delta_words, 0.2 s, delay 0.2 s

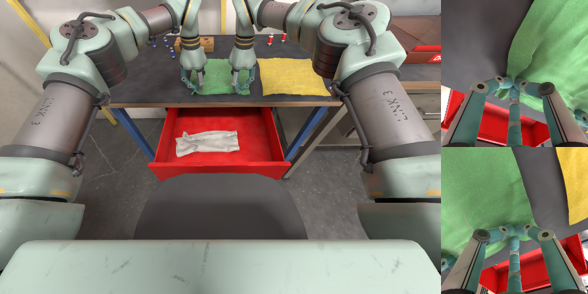R 73 370 542, 0 100 0, 50 0 -87, 9, tips 0 -10 146, 8 5 146, -15 9 145. L -95 372 545, 0 100 0, 50 0 87, 0, tips 0 7 144, 10 -6 144, -5 -3 143. Base. Head 0 55. Camera 1185, -1 83 56, 100 1 0

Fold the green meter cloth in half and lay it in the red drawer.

R up 5 tipaway 0 open 8t500493501i506503501m501500501 L left 1 down 2 tipaway 0 close 1t500489494i488507493m512507492 B500500500
